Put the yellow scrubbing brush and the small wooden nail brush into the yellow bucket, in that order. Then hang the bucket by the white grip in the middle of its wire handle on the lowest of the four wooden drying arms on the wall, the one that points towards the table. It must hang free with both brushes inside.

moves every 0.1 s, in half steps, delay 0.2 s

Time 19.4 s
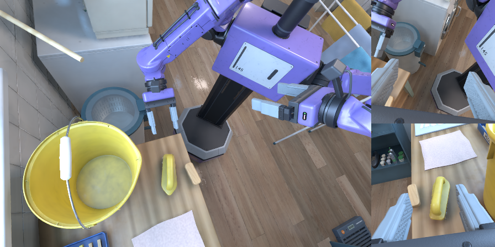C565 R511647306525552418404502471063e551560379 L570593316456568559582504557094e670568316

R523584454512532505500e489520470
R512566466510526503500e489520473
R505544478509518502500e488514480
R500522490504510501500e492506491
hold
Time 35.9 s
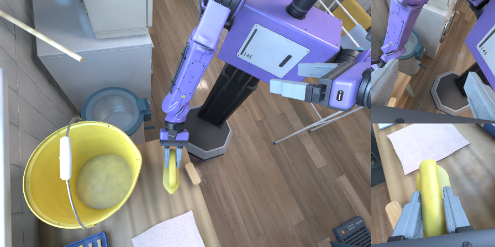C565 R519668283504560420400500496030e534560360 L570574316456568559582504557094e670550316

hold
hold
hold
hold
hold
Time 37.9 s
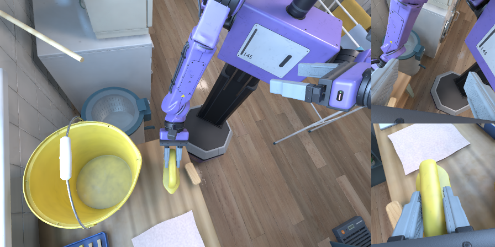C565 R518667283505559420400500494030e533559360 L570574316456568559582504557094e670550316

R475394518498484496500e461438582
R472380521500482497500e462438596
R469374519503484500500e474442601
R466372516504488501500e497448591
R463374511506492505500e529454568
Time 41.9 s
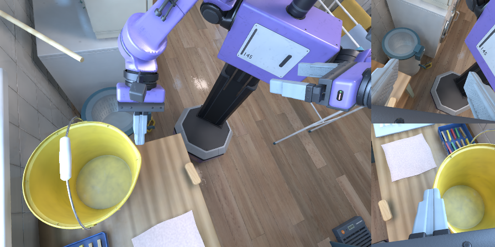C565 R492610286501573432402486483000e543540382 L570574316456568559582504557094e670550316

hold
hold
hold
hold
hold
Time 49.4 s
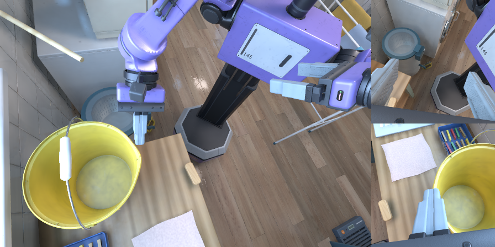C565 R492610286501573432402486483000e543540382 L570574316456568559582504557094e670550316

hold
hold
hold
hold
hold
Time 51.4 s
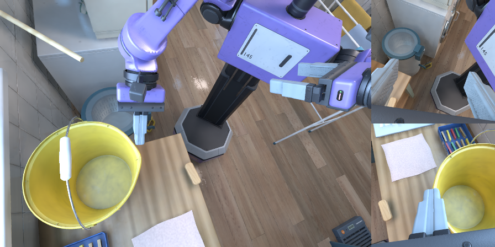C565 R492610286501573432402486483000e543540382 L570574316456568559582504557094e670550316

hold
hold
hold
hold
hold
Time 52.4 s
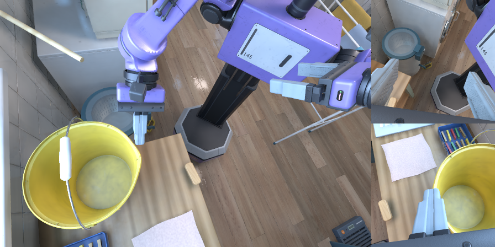C565 R492610286501573432402486483000e543540382 L570574316456568559582504557094e670550316

hold
hold
R505512509501498498500
R513526521501496498510
R524546538504494498508
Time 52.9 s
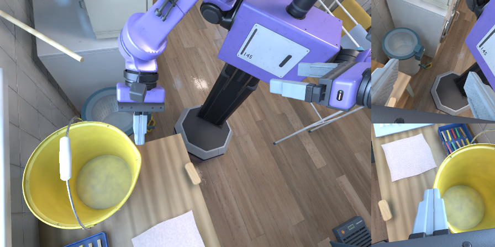C565 R492610286501573432402486483000e543540382 L570574316456568559582504557094e670550316

R533562551505490497505
R539580563508488496500
R544592570509486495509e479494519
R545600574509486495500e473498514
R545604574509486495505e464502509
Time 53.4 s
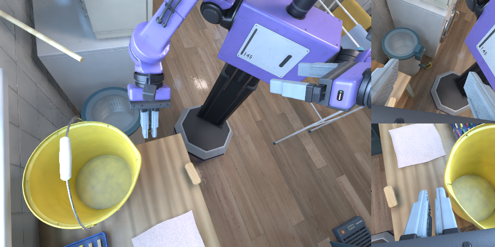C565 R499623295507576435403489477017e541538386 L570574316456568559582504557094e670550316

R544606572509486495500e455506504
R540606571509486495505e447512498
R537606572509486495500
R535608570511486493506
R535608570512486495500e433532481
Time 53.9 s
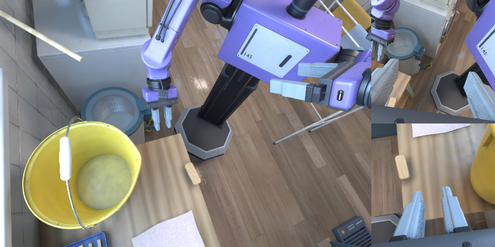C565 R508646312516579441406494466027e533538388 L570574316456568559582504557094e670550316

R532610571512484495505e434540474
R531610569511486496500e432548470
R529610568511486496504e430558466
R528610570511486496500e434566464
R526612568509486495500e438576459
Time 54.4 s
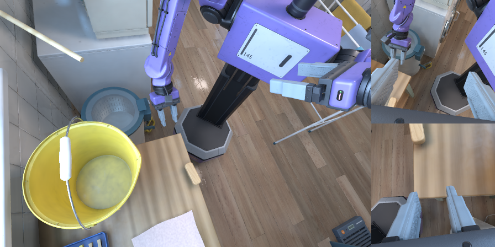C565 R515670327526583450411501455042e517546384 L570574316456568559582504557094e670550316

R524612569508488496500e443584459
R525612567508488496500e450590456
R524610569507488498500e458596457
R522610567507490498500e462602458
R521610566504492498500e465608464
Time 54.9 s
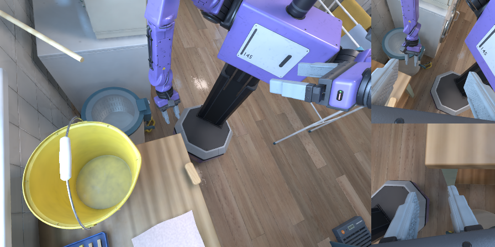C565 R521696342534585459416508447042e503563375 L570574316456568559582504557094e670550316

R521612566504492498500e470616470
R518612569e475622480
R515610570501496498500
R512606570497500500500
R510604573494502501500
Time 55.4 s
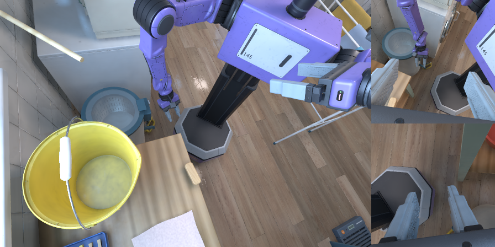C565 R526721357537586464419511442042e495588368 L570574316456568559582504557094e670550316

R506600578492508501500
R501596581489512501500e480624553
R494590586486518501500e481620570
R487584591482522503500e483616590
R482572591479530506500e486608608
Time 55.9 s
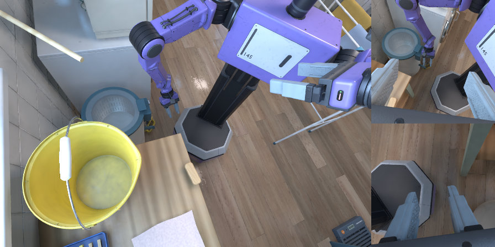C565 R528744374536583458417508445042e490616374 L570574316456568559582504557094e670550316

R476560589480534509500e494596614
R473548584480536512500e502582611
R469538578480538512500e510570604
R469530573481538513500
R467524569483538514500
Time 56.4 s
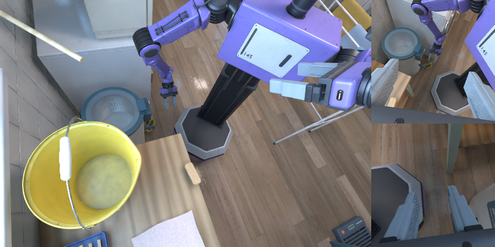C565 R523759393519577439406496465042e488640396 L570574317456568559582504557094e670549316

R467520566484538516500
R466516563487540515500
R464514559487540515500
R463512558487540515500e534528575
R460510558489540517500e536524576
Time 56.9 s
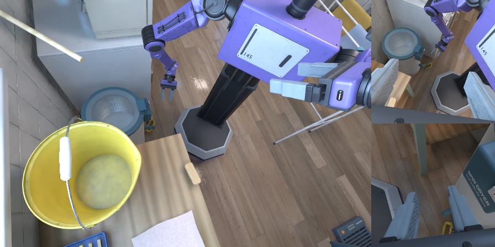C565 R516764408491569428402483495042e493652416 L570574316456568559582504557094e670550316

R460506558490540515500e535518573
R464504550491536514500e533514561
R470502540494528511500e527510549
R482502524496516507500
hold
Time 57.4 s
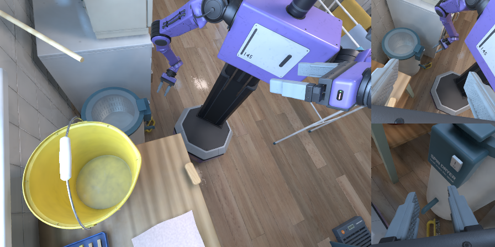C565 R507766420463560430407473526042e500657431 L570574317456568559582504557094e670550316

hold
hold
hold
hold
hold
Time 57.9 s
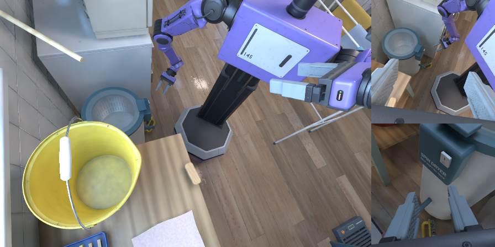C565 R505766423458559431409471530042e503658435 L570574316456568559582504557094e670549316

hold
hold
hold
R500504500e499504502 L500506500e500506500
R500512500e499512502 L500512500e500514500
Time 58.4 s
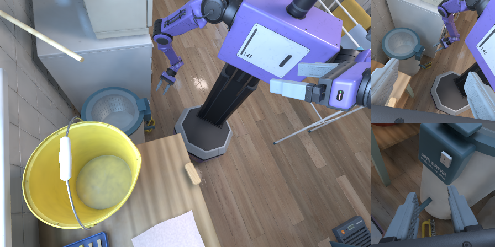C565 R505766422458559431409471530042e503658435 L570574316456568559582504557094e670549316

R500520500e499520502 L500522500e500522500
R500528500e500528500 L500528500e500528500
R500536500e500536500 L500536500e500536500
R500544500e500544500 L500542500e500544500
R500550500e500550500 L500550500e500550500
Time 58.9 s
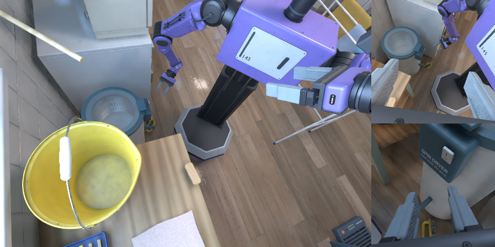C565 R505770422458559431409471530042e503661435 L570578316456568559582504557094e670553316

R500556500e504556498 L500556500e501552498
R500560500e508558499 L500560500e503552500
R500558500e508556499 L500558500e503550500
R500552500e503552500 L502552501e502548501
R502548501e500548500 L502548501e500550500
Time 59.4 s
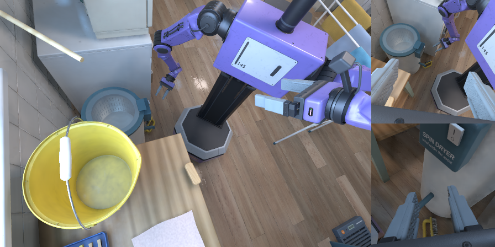C565 R505782422458559431409471530042e504672435 L570590316456568559582504557094e671563316

R500548500e497548500 L500548500e500550500
R500550500e499550502 L501548498e500550500
R500550500e500550500 L501550498e500550500
R500548500e500550500 L500548500e500550500
R500550500e500550500 L500550500e500550500
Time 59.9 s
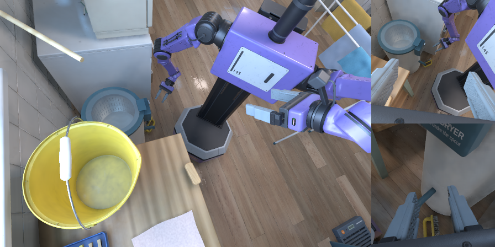C565 R505793422458559431409471530042e504684435 L570601316456568559582504557094e671574316

R500550500e497550500 L500548500e500550500
R500552500e500552500 L500552500e500552500
R500550500e498550499 L500550500e500550500
R500552500e503552500 L500554500e500550500
R500550500e500550500 L500552500e500550500
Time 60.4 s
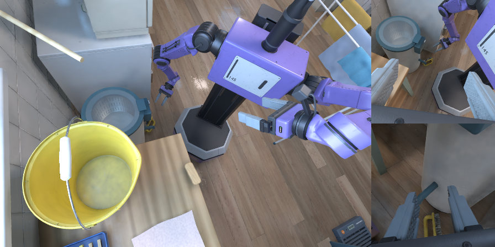C565 R505805422458559431409471530042e504695435 L570613316456568559582504557094e671586316

R500550500e500550500 L500550500e500550500
R500548500e497548500 L500548500e500550500
R500548500e497548500 L500546500e500550500
R500552500e500552500 L500552500e500550500
R500550500e500552500 L500550500e500552500
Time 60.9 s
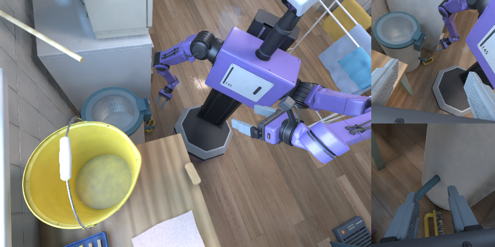C565 R505816422458559431409471530042e504706435 L570624316456568559582504557094e671597316

R500550500e500550500 L500550500e500552500
R499550502e500550500 L500550500e500550500
R500550500e500550500 L500550500e500550500
R502548501e500550500 L502550501e500550500
R502550501e500550500 L500550500e500550500
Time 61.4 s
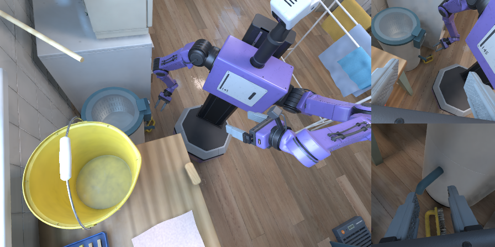C565 R505827422458559431409471530042e504718435 L570635316456568559582504557094e671608316

R500552500e500550500 L500552500e500550500
R500550500e499550502 L500548500e500550500
R500548500e497548500 L500548500e500550500
R500548500e497548500 L500548500e500550500
R500552500e500552500 L501552498e500550500
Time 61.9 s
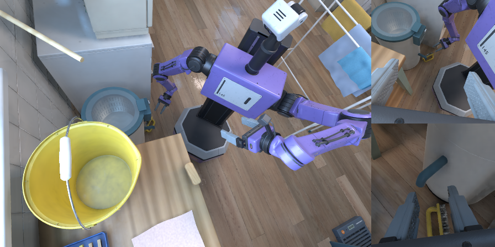C565 R505839422458559431409471530042e504729435 L570646317456568559582504557094e671620316

R500552500e501552498 L500552500e500552500
R500552500e500552500 L500552500e500552500
R500552500e500552500 L502552501e500552500
R500552500e500552500 L500552500e500552500
R500550500e500550500 L500550500e500552500
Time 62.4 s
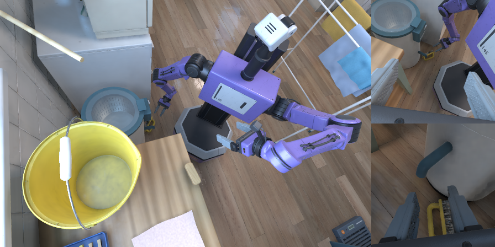C565 R505850422458559431409471530042e504740435 L570658316456568559582504557094e671631316

R500550500e500550500 L500550500e500550500
R500548500e497548500 L500548500e500550500
R500542500e492544501 L500542500e499550502
R500534500e489538501 L500534500e499546502
R500526500e492528501 L500526500e499534502
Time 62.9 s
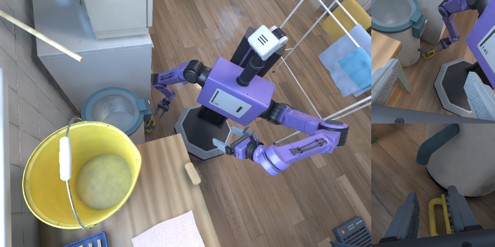C565 R505861422458559431409471530042e504752435 L570669316456568559582504557094e671642316

R500518500e497520500 L502518501e499520502
R500510500 Le500510500
hold
hold
hold
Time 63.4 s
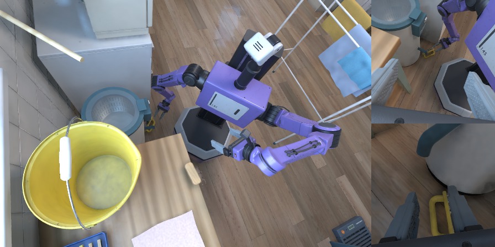C565 R505866422458559431409471530042e502758435 L570674317456568559582504557094e670649316

L500502500
hold
hold
hold
hold
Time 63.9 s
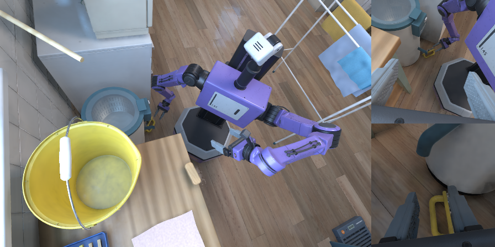C565 R505866422458559431409471530042e502758435 L570674317456568559582504557094e670650316

R500506500 L500506500
R500518500e500518500 L500518500e500516500
R500534500e500534500 L500534500e500534500
R500550500e500550500 L500550500e500548500
R500562500e508558499 L500560500e501552498
